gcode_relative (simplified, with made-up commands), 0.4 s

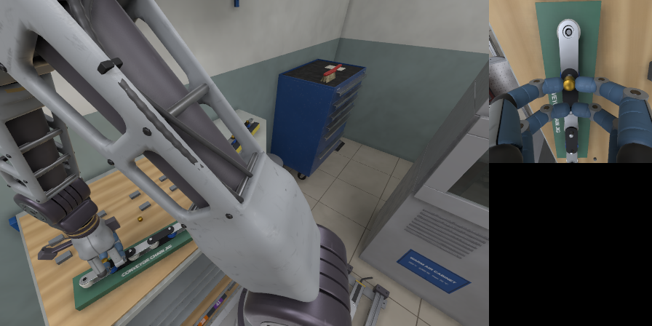R 656 180 75, 0 0 -100, 98 -18 0, 11, tips 18 -14 131, 18 13 131, -18 8 130, -18 -8 130. Base. Camera 242 127 604, 51 -57 -65, -74 -67 0

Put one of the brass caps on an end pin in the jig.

G91 G1 X0.0 Y-0.2 Z-9.6 A0.0 B0.0 C0.0 S0.0
M100 (middle) 0.0 1.1 0.0
